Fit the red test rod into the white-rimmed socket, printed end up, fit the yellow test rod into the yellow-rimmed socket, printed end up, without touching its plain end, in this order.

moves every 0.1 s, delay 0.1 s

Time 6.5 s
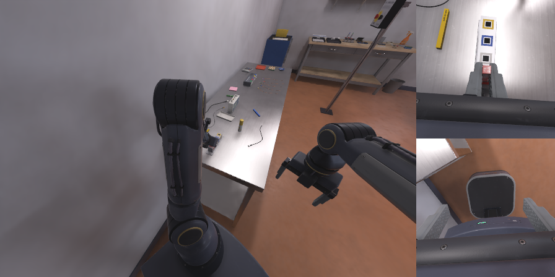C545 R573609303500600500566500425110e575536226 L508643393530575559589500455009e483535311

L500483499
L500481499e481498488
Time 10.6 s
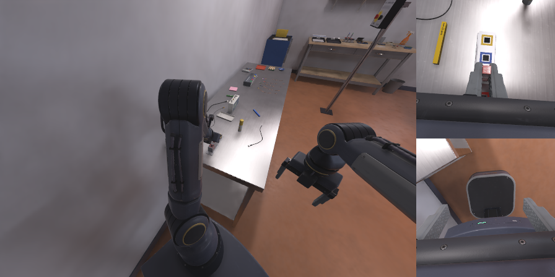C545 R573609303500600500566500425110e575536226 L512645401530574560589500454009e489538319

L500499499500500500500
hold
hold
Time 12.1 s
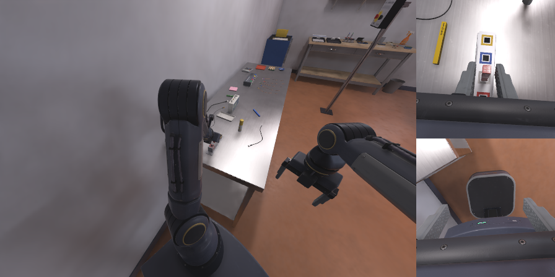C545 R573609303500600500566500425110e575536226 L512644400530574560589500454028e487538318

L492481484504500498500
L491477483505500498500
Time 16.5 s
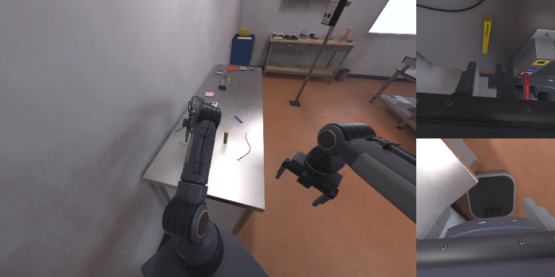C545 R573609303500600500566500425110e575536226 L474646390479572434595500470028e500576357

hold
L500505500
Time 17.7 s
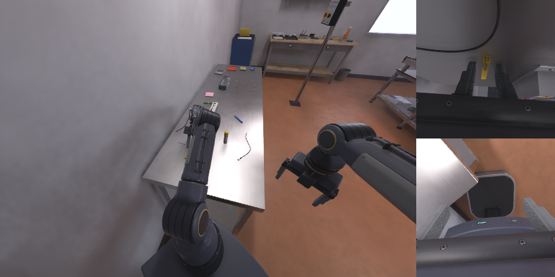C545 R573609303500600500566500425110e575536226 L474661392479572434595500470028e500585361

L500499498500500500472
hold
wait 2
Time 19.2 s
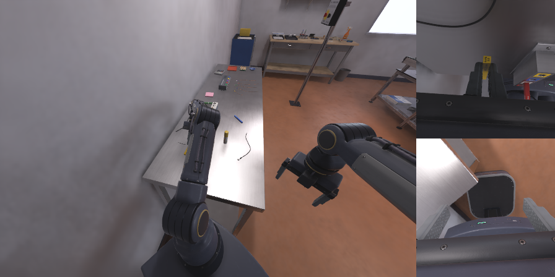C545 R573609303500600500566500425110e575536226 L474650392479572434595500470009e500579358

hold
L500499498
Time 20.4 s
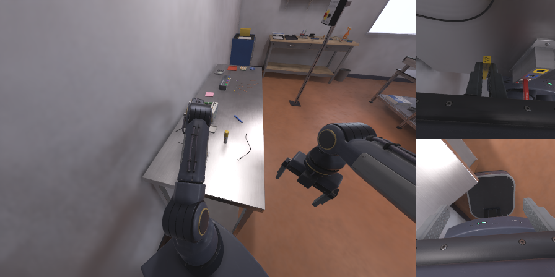C545 R573609303500600500566500425110e575536226 L475648391480573435596503473009e493573356

L511477493518486510500e500460472
L514471492522482512500
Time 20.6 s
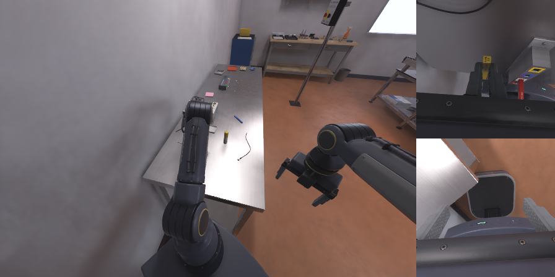C545 R573610303500600500566500425110e575536226 L477645390481579442598511482009e493564350

L515471492524480513500
L515472492526479514500
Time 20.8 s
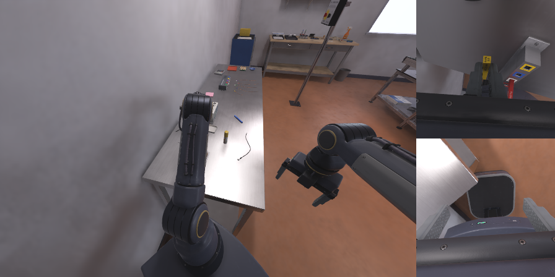C545 R573609303500600500566500425110e575536226 L480639389480586453598522499009e493554342

L515476491525479514500
L514480492525479514500
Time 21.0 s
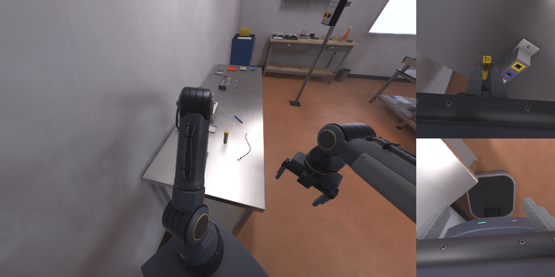C545 R573609303500600500566500425110e575536226 L483633388477592467594530518009e493547333

L514482492526478515500
L513486491526478514500
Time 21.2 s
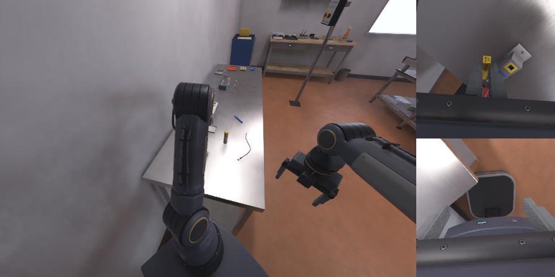C545 R573609303500600500566500425110e575536226 L486629386471594481586534539009e492541324

L513489491526478514500
L513492490526478515500
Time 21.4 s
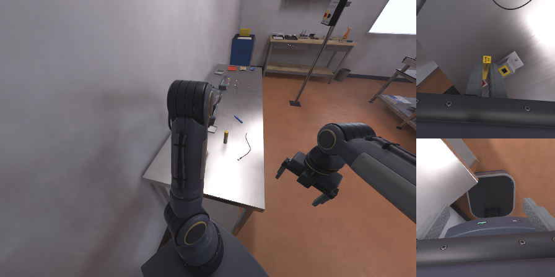C545 R573609303500600500566500425110e575536226 L489627384464593494574533558009e492538318

L512495490526479515500
L512500490526479514500
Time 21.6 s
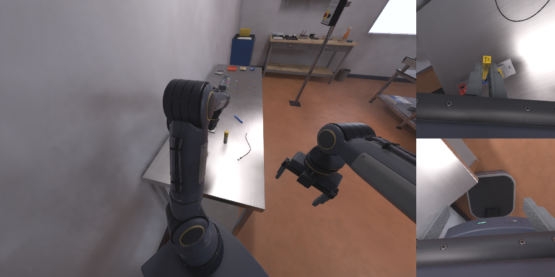C545 R573609303500600500566500425110e575536226 L492625383454589505560528575009e494537314

L512504490525479514500
L511506490522481513500
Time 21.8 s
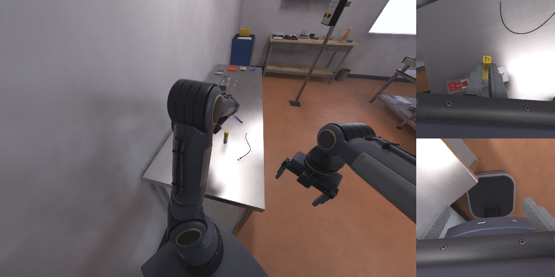C545 R573609303500600500566500425110e575536226 L494626381444582513546518587009e502537312

L509507491519485510500
L505510494512490506500
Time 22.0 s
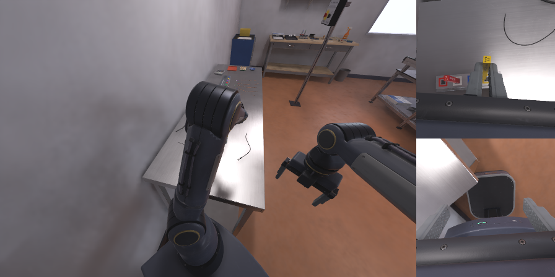C545 R573609303500600500566500425110e575536226 L496627379435574517533507594009e510539310

L502512496506494503500
L500510498
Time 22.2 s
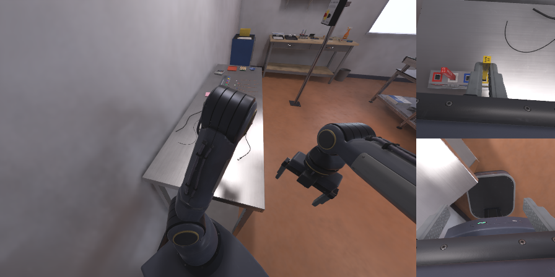C545 R573609303500600500566500425110e575536226 L497630378431570518527501596009e515541311

L500506499
hold
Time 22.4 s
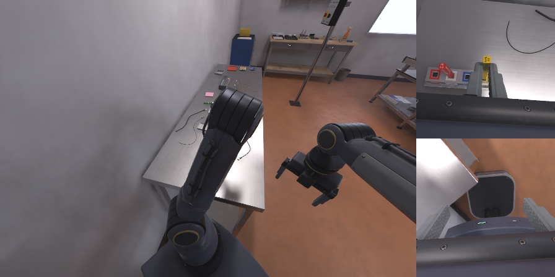C545 R573609303500600500566500425110e575536226 L497632378430569518526500597009e516541311

L500500499
hold
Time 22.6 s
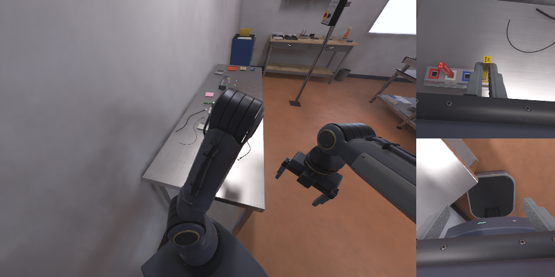C545 R573609303500600500566500425110e575536226 L497632378431570518526501597009e516541311

L499500499
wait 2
L500499499501500500500
hold
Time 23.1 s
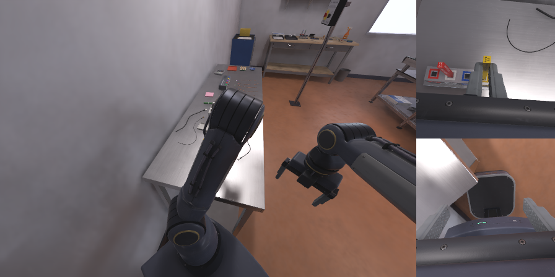C545 R573609303500600500566500425110e575536226 L497633378431570518526501597009e516542311

L499500498
L499502498
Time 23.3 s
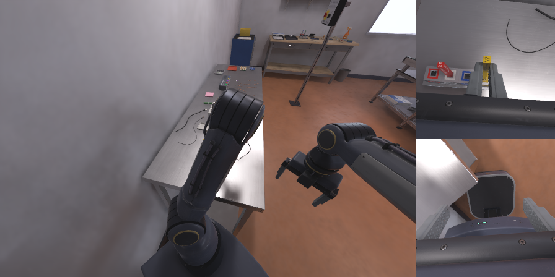C545 R573609303500600500566500425110e575536226 L497633378431570519526500597009e516541311

L500503499
L500503499
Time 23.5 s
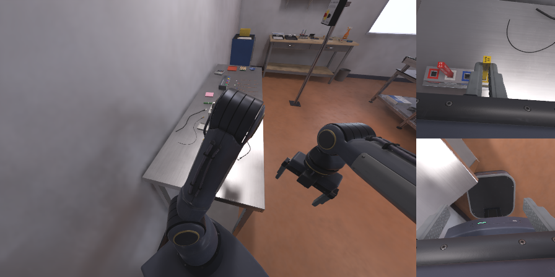C545 R573609303500600500566500425110e575536226 L497633378431570519526500597009e517542311

L499504499
L499505498
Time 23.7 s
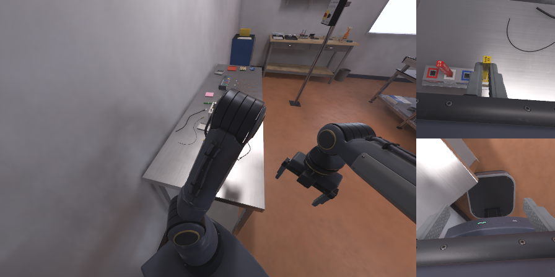C545 R573609303500600500566500425110e575536226 L497634378430569519526500597009e517542311

L500505499
L500504499
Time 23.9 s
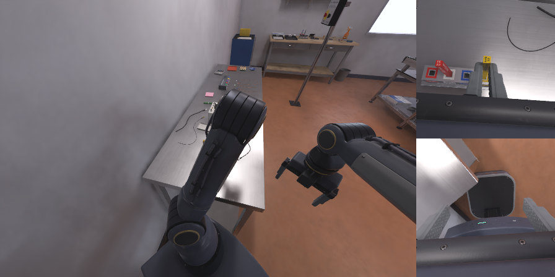C545 R573609303500600500566500425110e575536226 L497635378431569519526500597009e518543312

L500504499
L500505499
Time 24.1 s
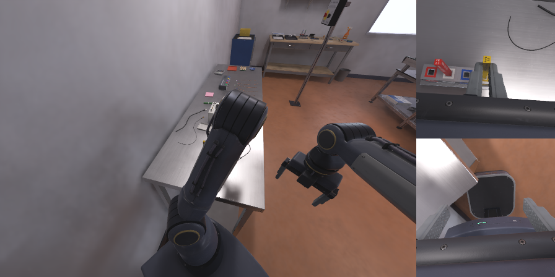C545 R573609303500600500566500425110e575536226 L497636378431570519526500597009e519543312

L500505499
L499504499
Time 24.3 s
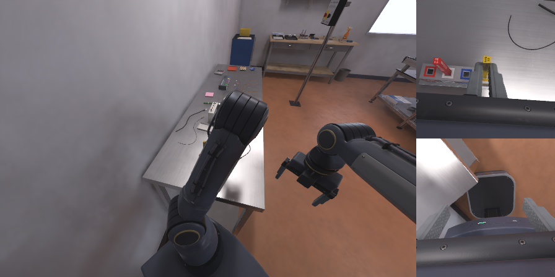C545 R573609303500600500566500425110e575536226 L497638378430569519526500597009e519544313

L499505499
L500505499
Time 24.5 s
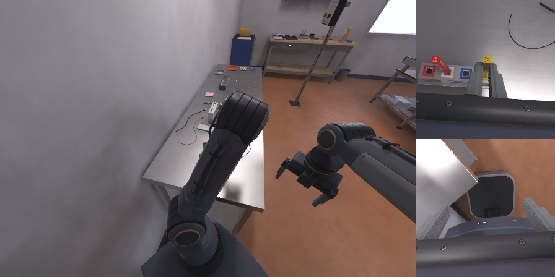C545 R573609303500600500566500425110e575536226 L497639378431569519526500597009e520544313

L500504498
L500504498
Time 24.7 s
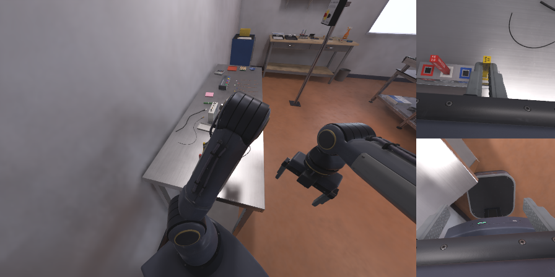C545 R573609303500600500566500425110e575536226 L497640378431569519526500597009e521545313

L499505499
L499505499
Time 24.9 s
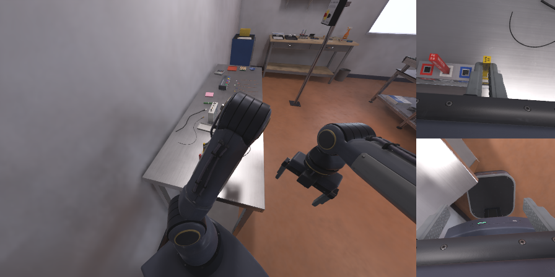C545 R573609303500600500566500425110e575536226 L497641378431569519526500597009e521545314

L500504499
L500502499
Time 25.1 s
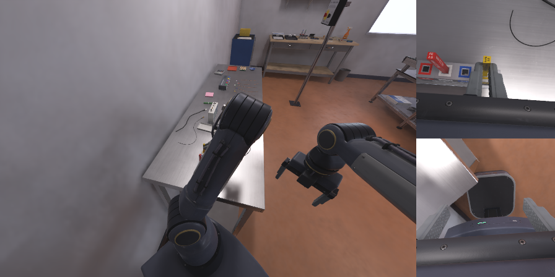C545 R573609303500600500566500425110e575536226 L497642378431569519526500597009e522546314

hold
hold
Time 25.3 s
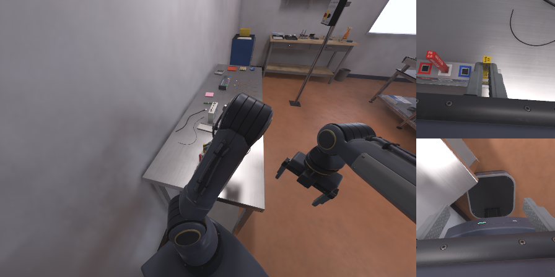C545 R573609303500600500566500425110e575536226 L497642378430569519526500597009e522546314

L500499499500500500500
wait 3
L499499499500500500519
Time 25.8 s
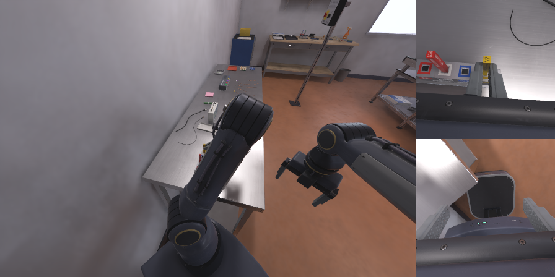C545 R573609303500600500566500425110e575536226 L497642378430569519526500597009e522546314

hold
hold
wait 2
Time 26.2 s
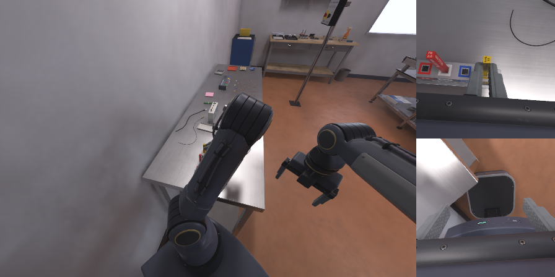C545 R573609303500600500566500425110e575536226 L497642378430569519526500597019e522546314

hold
L501498499
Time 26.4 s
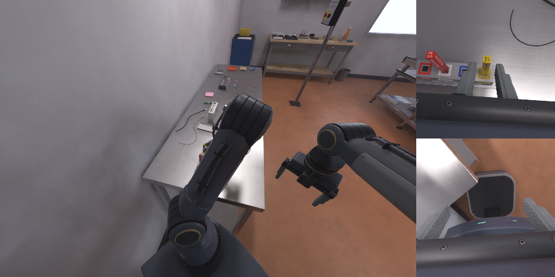C545 R573609303500600500566500425110e575536226 L497642378430569519526500597028e522546314

L505495497500500499500
L511489495
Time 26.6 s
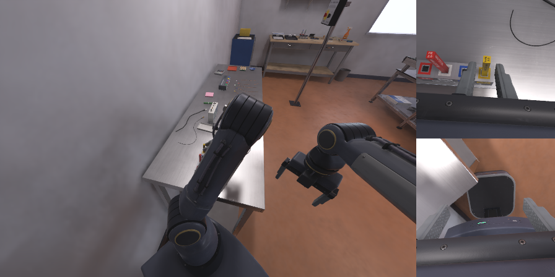C545 R573609303500600500566500425110e575536226 L498642378430569518526500597028e522546314

L517480491
L520472487
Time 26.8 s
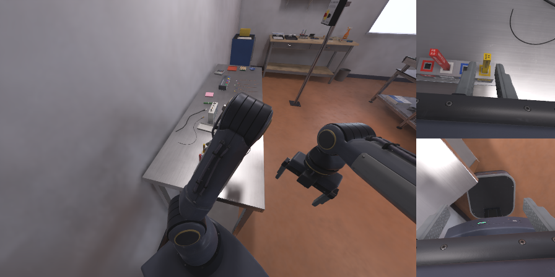C545 R573609303500600500566500425110e575536226 L501639377431570518526500597028e521544311

L519468483
L515471483
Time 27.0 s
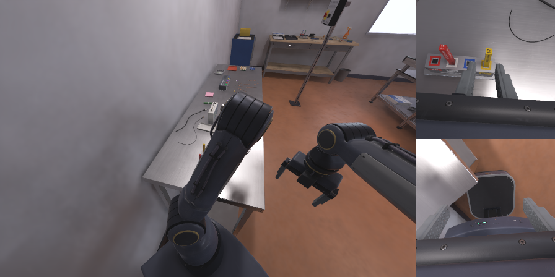C545 R573609303500600500566500425110e575536226 L505633374431570519526500597028e518541307

L511478486
L507485490
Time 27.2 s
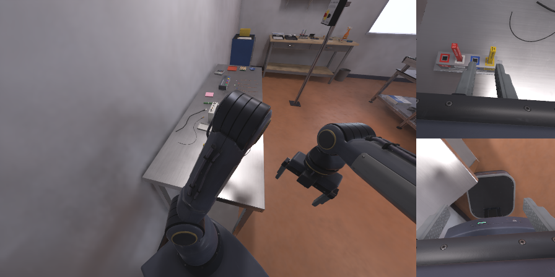C545 R573609303500600500566500425110e575536226 L508627371431570519526500597028e516539305

L503493495
hold
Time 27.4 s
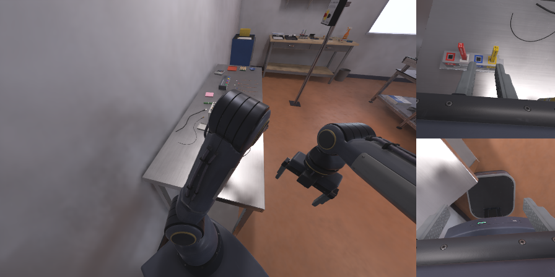C545 R573609303500600500566500425110e575536226 L509625369431570519526500597028e515539304

hold
L499499499
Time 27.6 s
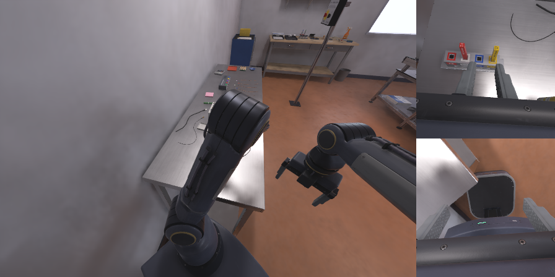C545 R573609303500600500566500425110e575536226 L510625369431570519526500597028e515539304

hold
L499499499
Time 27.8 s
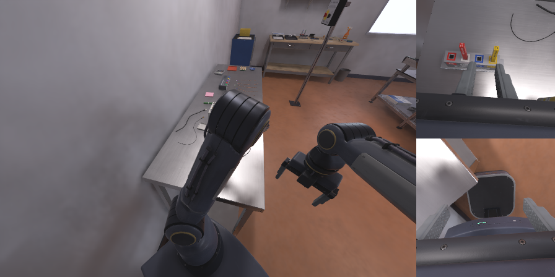C545 R573609303500600500566500425110e575536226 L509625369431570518526500597028e515539304

hold
hold
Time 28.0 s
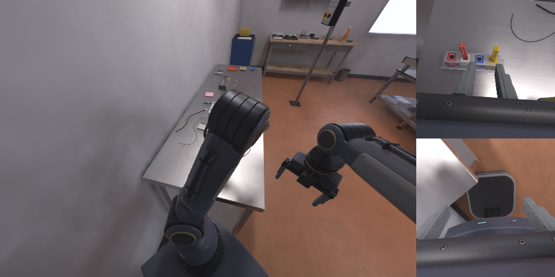C545 R573609303500600500566500425110e575536226 L509624369431570518526500597028e515539304

hold
hold
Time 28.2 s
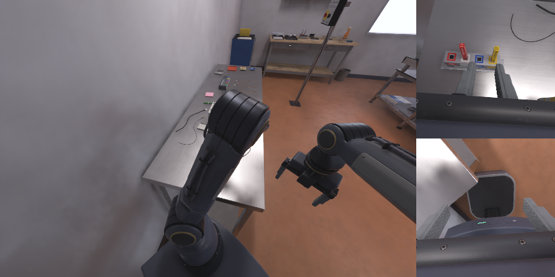C545 R573609303500600500566500425110e575536226 L509624369431570518526500597028e515539304

L499499499
